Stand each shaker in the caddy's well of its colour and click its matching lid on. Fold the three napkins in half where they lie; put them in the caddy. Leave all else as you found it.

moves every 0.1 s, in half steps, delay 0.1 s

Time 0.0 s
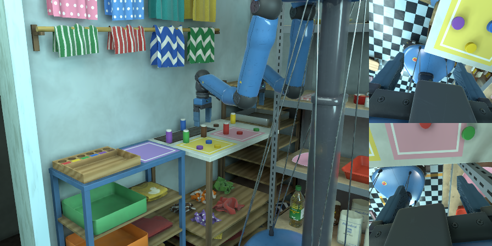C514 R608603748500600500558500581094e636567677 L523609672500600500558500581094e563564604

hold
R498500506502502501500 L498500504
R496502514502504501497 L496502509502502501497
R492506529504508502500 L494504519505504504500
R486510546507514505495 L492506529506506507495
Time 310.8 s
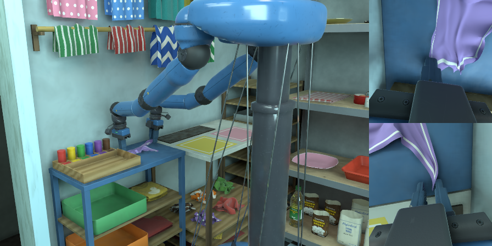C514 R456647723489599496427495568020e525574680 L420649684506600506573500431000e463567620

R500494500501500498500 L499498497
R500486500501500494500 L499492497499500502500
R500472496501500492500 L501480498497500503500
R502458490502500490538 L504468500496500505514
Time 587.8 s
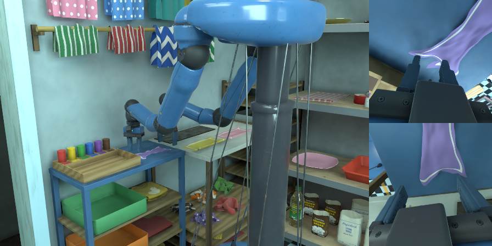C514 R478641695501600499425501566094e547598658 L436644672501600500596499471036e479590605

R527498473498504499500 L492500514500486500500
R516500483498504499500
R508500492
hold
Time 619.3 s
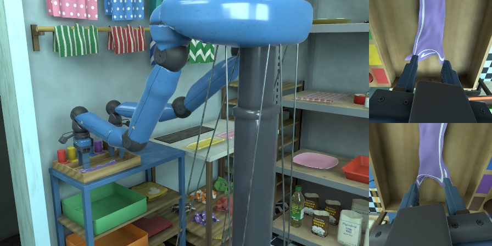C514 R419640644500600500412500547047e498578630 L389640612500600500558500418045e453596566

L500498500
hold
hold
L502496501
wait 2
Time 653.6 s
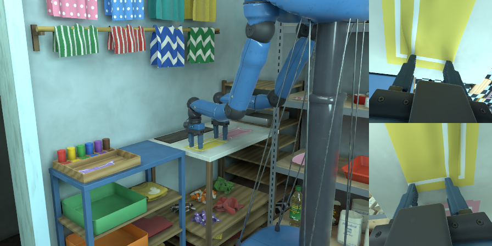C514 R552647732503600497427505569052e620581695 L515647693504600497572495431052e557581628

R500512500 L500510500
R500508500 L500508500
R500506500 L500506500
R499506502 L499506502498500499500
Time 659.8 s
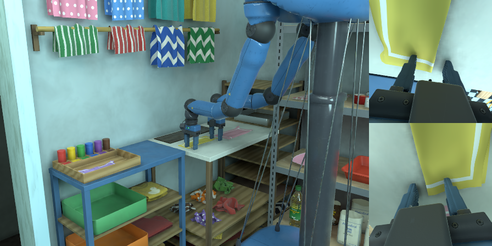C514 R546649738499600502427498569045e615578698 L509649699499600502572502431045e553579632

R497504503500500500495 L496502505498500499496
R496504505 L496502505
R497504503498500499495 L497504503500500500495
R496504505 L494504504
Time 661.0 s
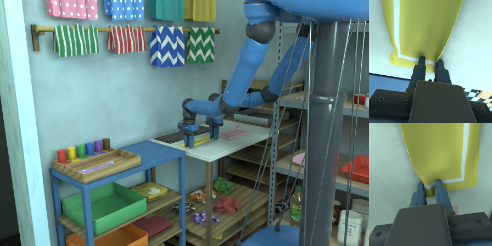C514 R543649741499600501427498569020e612577700 L506649702499600501573502431020e551577636

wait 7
R499504502
R498504504500500500497 L497504503500500500497
R498504504498500499500
R497504503499500497492 L497502503498500499492
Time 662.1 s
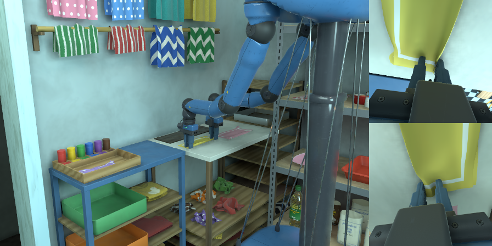C514 R543649741499600501427498569020e612576700 L506649702499600501573502431020e550576636

R496504505 L496502505
R496504505500500500490 L496502505500500500497
R499504502500500500497 L497502503
R499504502500500500497 L497502501500500500497
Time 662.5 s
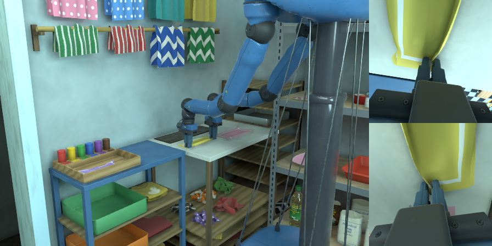C514 R542649742499600501427499569009e610575701 L505649703499600501573501431008e550576637

R499502502 L497502503
R498502504500500500495 L497502503
R496502505 L496502505
hold
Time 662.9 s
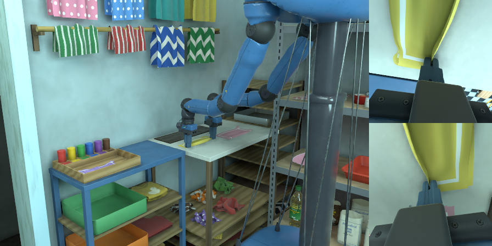C514 R542649742499600501427499569002e610575702 L505649703499600501573501431002e549575638

hold
hold
hold
hold
L499500502
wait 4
R499498502 L497498501
R499494502 L498494499
R500490500 L500488500502500501500
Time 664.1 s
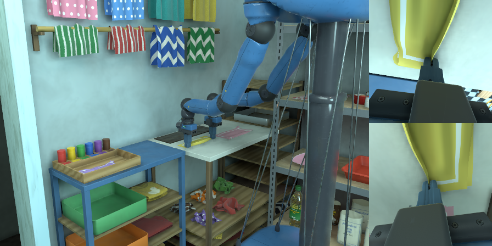C514 R542649742499600501427499569002e610575702 L504649703499600501573501431002e549575638

R502484501503500503500 L501486498503500503500
R503482499505500504500 L502482496505500504500
R503480499505500504500 L503480497505500504500
R501476498507500505500 L501478498504500506500
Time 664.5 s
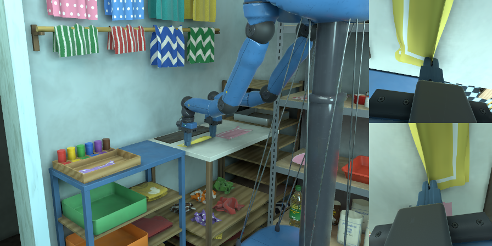C514 R542646743497600503428496569002e612576701 L504646703497600503573504431002e551577636

R502474501506500507500 L501476498506500507500
R503472499506500507500 L501470498508500508500
R503468499508500508500 L503466497508500508500
R503464497509500508500 L503464497509500510500
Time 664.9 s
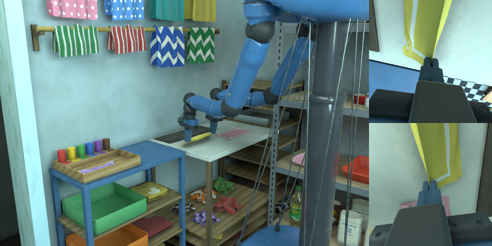C514 R542640743492599507428489568002e616579698 L504640703492599508572511432002e554579632

R503460497510500511500 L503462497509500510500
R503460497510500511500 L503458497510500511500
R503458497510500511500 L502458496510500511500
R502458494510500511500 L504460495510500511500
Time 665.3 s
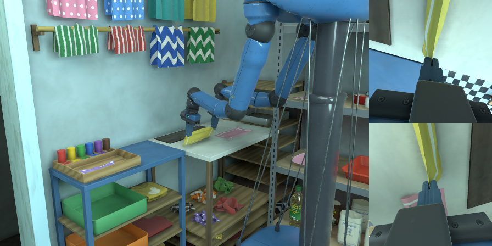C514 R543631742484598515429479567002e621582694 L505631702484598515571522433002e558582627

R504460495509500510500 L504458495510500511500
R504458495509500510500 L504460495509500510500
R506460496511500509500 L506460496509500510500
R506462496511500509500 L506462496509500508500
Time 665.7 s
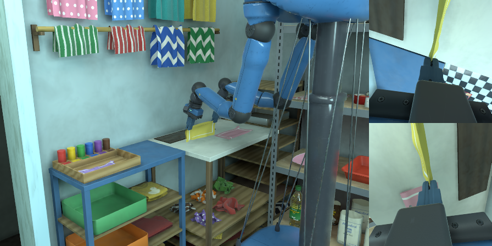C514 R543622741476595522431468565002e626584691 L506622701476594522569533435002e561584622

R504464495509500510500 L504464495509500508500
R504468495508500508500 L504468495508500508500
R504474495506500507500 L504472495506500507500
R503478497506500507500 L504478495506500507500
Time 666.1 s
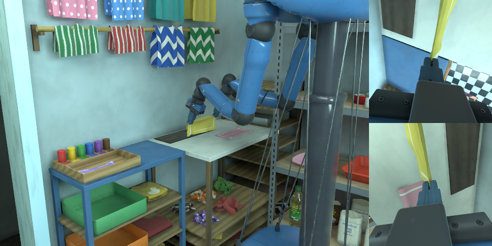C514 R545614740470591529434458563002e630585688 L507614700470591529566542438002e564585618

R503482497505500504500 L503482497505500504500
R503486497503500503500 L503486499503500503500
R501490498503500503500 L503490499503500503500
hold
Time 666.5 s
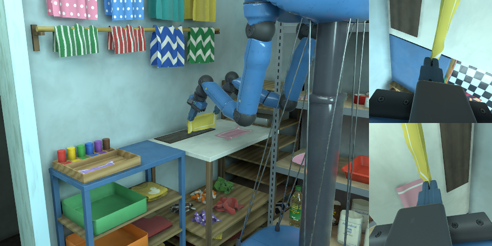C514 R546610739466589532436454561002e632585687 L508610700466589532565546439002e565585616

R500498500
hold
hold
hold
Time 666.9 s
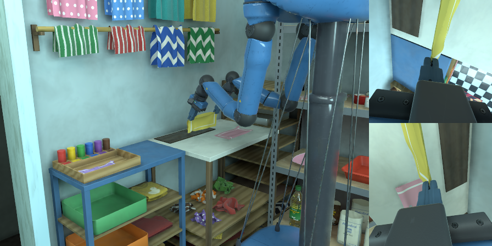C514 R545609739466588532436453561002e633585687 L508609700466588532564547440002e566586616

B500501500
B501506500
B502513500
B504521500
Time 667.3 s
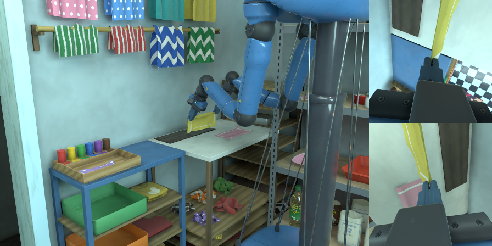C514 R545609739465588532436453561002e632585686 L508609699466588532564547439002e565586615

B505529500
B506537501
B507544501
B508550500
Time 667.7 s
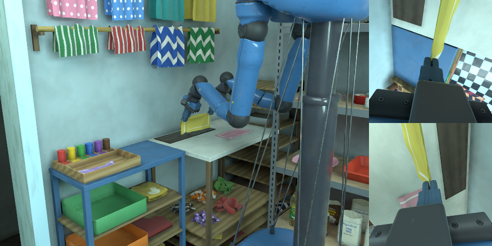C514 R535609731465588532436453561002e622585679 L497609692466588532564547440002e555586608

B509554500
B510559501
B510562501
B510565500
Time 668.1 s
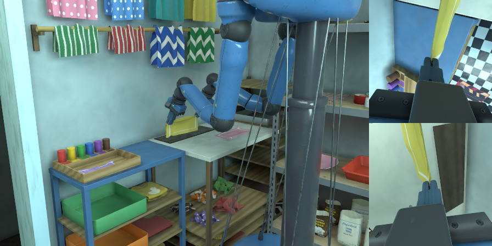C514 R515609716465588532436453561002e602585664 L478609676465588532564547440002e535586593

B511567500
B511568501
B511567501
B511565500
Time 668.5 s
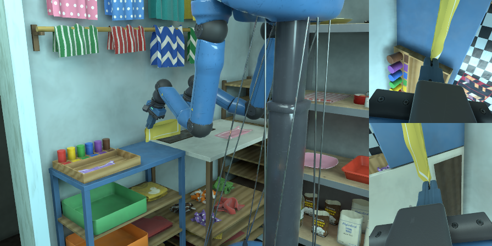C514 R491609698466588532436453560002e578585646 L454609658466588532564547440002e512586574

B511563500
B510560501
B509556501
B508550500
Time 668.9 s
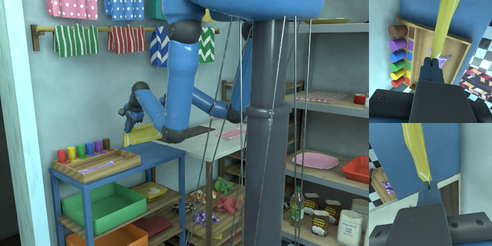C514 R467609680466588532436453560002e555585628 L430609640466588532565547440002e489586557

L502498501 B507544500
B506537500
B505530501
B504523501
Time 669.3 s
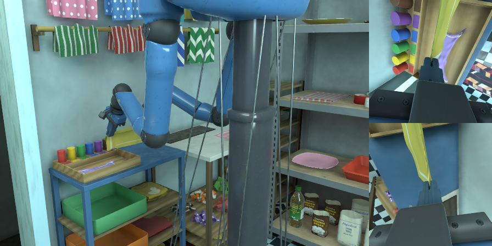C514 R451609667466588532436453560002e539585616 L414609628466588532565547440002e473586545

B502515500
hold
hold
hold
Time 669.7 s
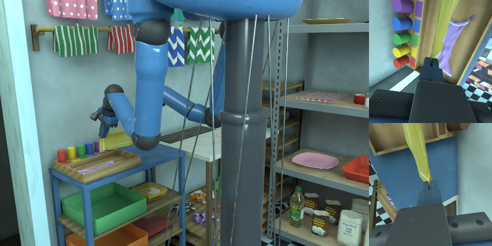C514 R445609663466588532435453560002e533585611 L408609623466588532565547440002e467586540

hold
hold
hold
hold
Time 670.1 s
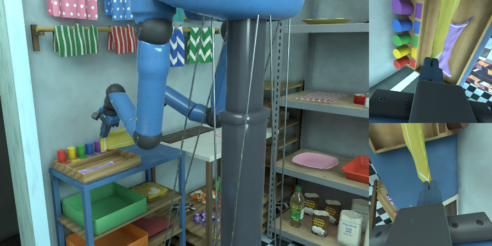C514 R446609664465588532436453560002e534585612 L409609624465588532565547440002e467586540

R496500498 L496500498
R490500498 L490500498
R476500494 L476500494
R464502489 L465502489
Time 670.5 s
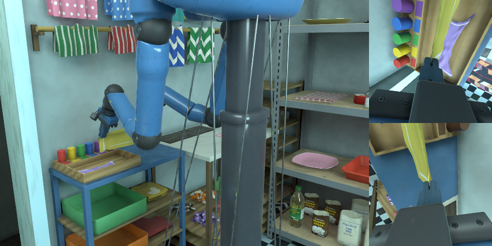C514 R445609663465588532436453560002e533585612 L408609623465588532565547440002e467586540

R453502484 L452502486
R443502482 L442502483
R440502483 L438502482500502500500
R442504483 L440506483
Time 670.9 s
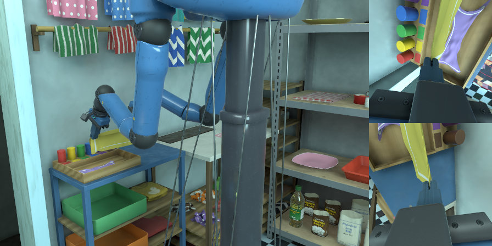C514 R434610660466588532436453560002e525583613 L397610620466588532565547440002e463585542

R440508487500500500500 L439510489
R440514492 L440516492
R444526499 L444524499
R451534507 L451532507
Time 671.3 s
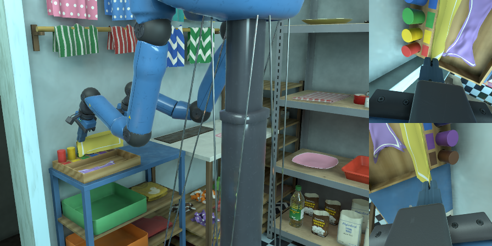C514 R421612657466588532435453560002e515580615 L384612617466588533564547439002e457583544

R463532510 L463532510
R474526510 L474526510
R484516506 L483516508
R491508505 L492510503
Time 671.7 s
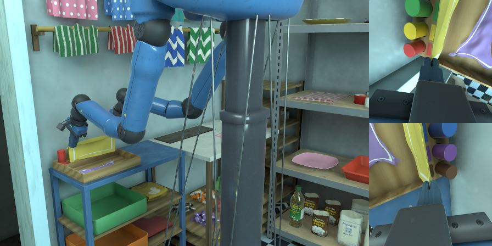C514 R412619659466588532435453560002e508576616 L375619619466588532564547439002e452581547

L496504500
hold
hold
hold
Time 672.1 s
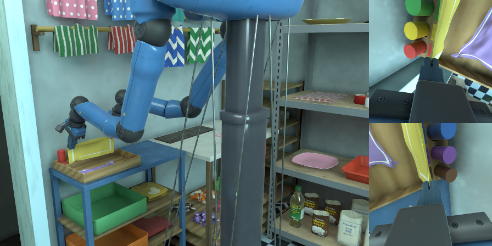C514 R411620659466588532436453560002e507575617 L373621620466588532564547439002e452581547

hold
hold
R503506499 L504506500
R504514500 L507512499
R505518498 L505518498
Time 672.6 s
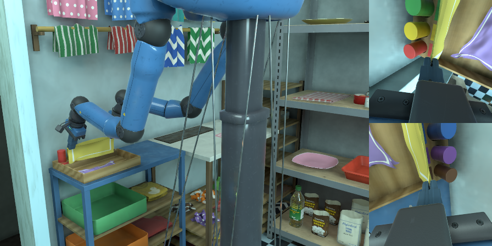C514 R411621659466588532435453560002e507576617 L374621620466588532564547439002e452581547

R503518497 L503520497
R504520495 L503520497
R504520495 L503518497
R506518496 L507518494
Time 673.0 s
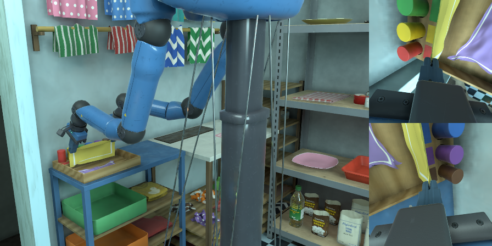C514 R412625659466588532435453560002e508576616 L374625619466588532564547439002e453582546

R508516492 L508518492
R511516490 L511516490
R512516488 L514514489
R515514487 L515514487
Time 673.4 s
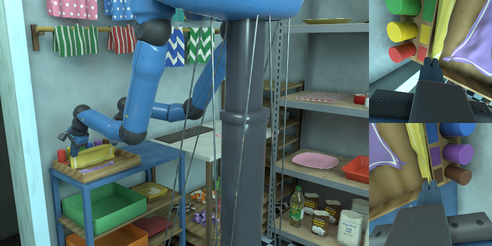C514 R414629657466588532436453560002e510577615 L376630618466588532564547439002e455583545

R515514485 L515514485
R516514483 L516514483
R518516484 L516516483
R517516486499500497500 L515516485499500497500
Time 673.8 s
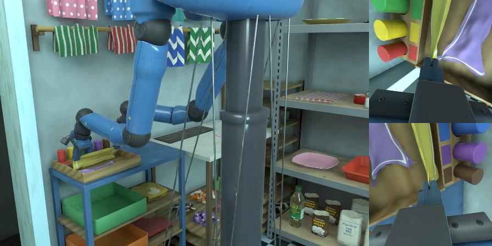C514 R417633654466588532436453560002e514579614 L380633614466588532564547439002e458584541

R515516487 L516518487497500497500
R512516488497502497500 L514518489497500497500
R514518489 L512518488497500497500
R514518489497500497500 L512518488497500497500
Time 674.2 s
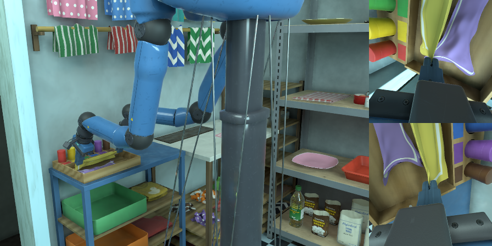C514 R420637651468589531435455561002e516581612 L383637612468589531565545439002e461585539

R512518488497498497500 L512516488497500497500
R509516489495500496500 L511516490497500497500
R508516491 L510516491496500498500
R507514494497500497500 L507514494496500498500
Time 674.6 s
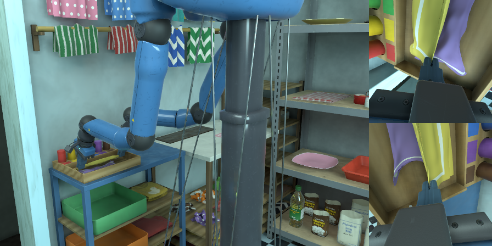C514 R423641649470591529434458562002e518581612 L385641609470591529566542438002e462585538

R507514494497500497500 L507512494497500497500
R506510496497500497500 L507510494497500497500
R506510496497500497500 L504510495497500497500
R504508495 L504508495
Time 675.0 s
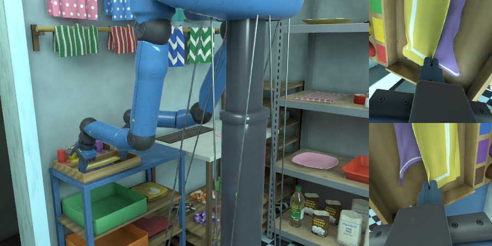C514 R424644647472592527433461563002e518581612 L387644608472592527567539437002e462585538

R503506497 L503506497498500499500
hold
R501500498 L500500500
hold
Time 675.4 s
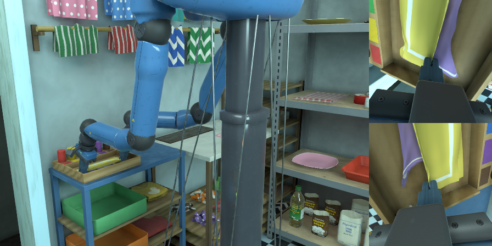C514 R425645647473593526433463564002e518581612 L388645607473593526567537436002e462585538

R500500500
hold
R500498500500500500515 L500500500500500500505
R503498499496500498506 L503500499499500497500
R503500497493500495509 L503498497494500493509
R503500497490500489500 L504498495490500489500
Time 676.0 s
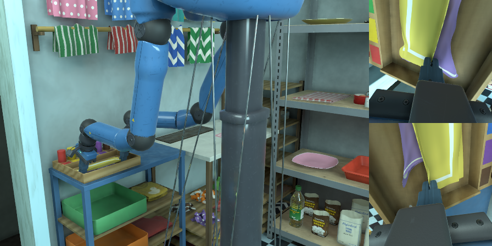C514 R425645646474593525432464564007e518581612 L388645607474593525568537436003e462585538

R504500495487500485500 L504500495487500485508
R504498495485500485500 L504500495485500485500
R507498494484500482517 L506498496483500484509
R507496494486500483500 L507498494485500485500
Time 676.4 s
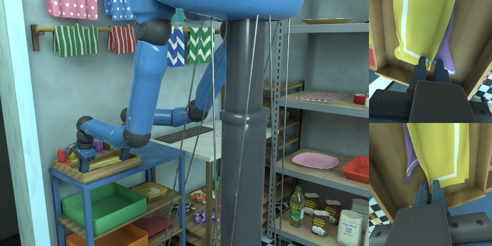C514 R426645645483597516429476567011e513579614 L389645606483597516571523433019e457584542

R508496492487500485513 L508496492487500485509
R508496492488500488500 L508496491489500486500
R508496492489500491507 L508494492490500489508
R508496492491500492500 L508496492491500490500
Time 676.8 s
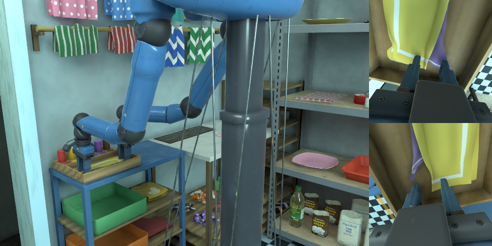C514 R428644644494600506428492569037e507575617 L390645604494600506572508432037e452581547

R507496494492500492500 L507496494492500492500
R506498496496500494500 L506498496495500496500
hold
hold
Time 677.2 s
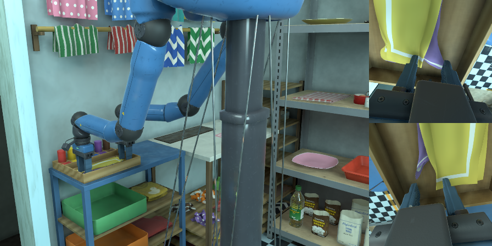C514 R429644643500600500427500569045e505574618 L392644603500600500573500431045e450580549

R500498500 L500498500
R497490501 L498490499
R497482503 L497482503
R493478506 L493480506
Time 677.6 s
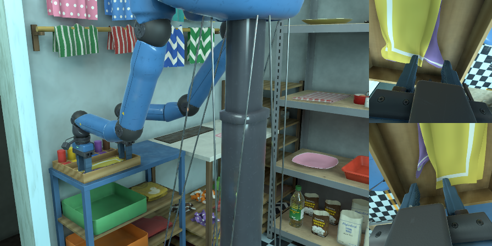C514 R429643643500600500427500569045e504574618 L391643603500600500573500431045e450580549

R489478510 L489480510
R481484518 L481482518
R474490526500500500506 L474488526
R467498531 L467498531
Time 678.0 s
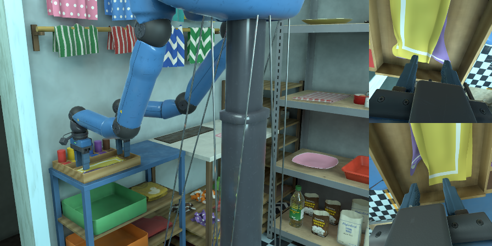C514 R426639646500600500427500569045e502572620 L388639606500600500573500431045e448579551

R466506533 L466506533
R477512523 L476512525
R489514510 L489516510500500500500
R497516501 L497516501
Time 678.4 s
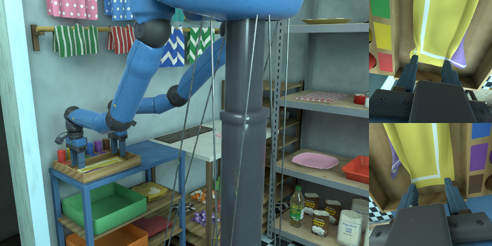C514 R420641652500600500427500569051e493564624 L382641612500600500573500431045e441573558

R501516498500500500500 L501514498
R503516497 L506516496
R504514495 L506516496
R504514495 L503514497
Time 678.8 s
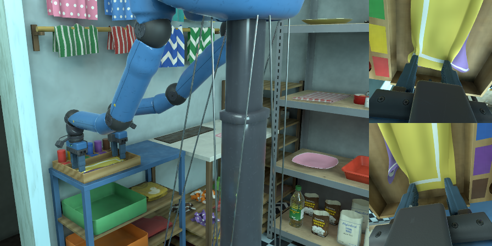C514 R420644652500600500427500569051e491563625 L382644612500600500573500431045e440573558

R503512497 L503512497
R503510499 L503510497
R501508498 L501508498
R500508500 L500508500
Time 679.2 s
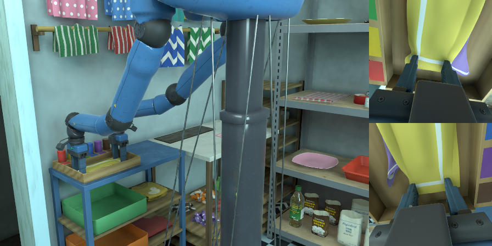C514 R420647651500600500427500569051e492563625 L383647611500600500573500431045e441573558

R501510498500500500504 L500510500500500500505
R503510497 L502510496
R504510495498500499508 L504510495498500499509
R506510496 L504510495
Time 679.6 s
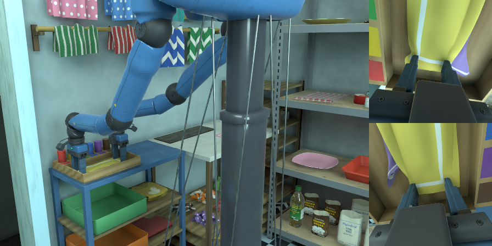C514 R421647651500600500427500569050e491562625 L383647611500600500573500431046e440573558

R507510494501500498512 L507510494500500500506
R507510494
R507510494498500499506 L505510493500500500504
R507510494 L505510493
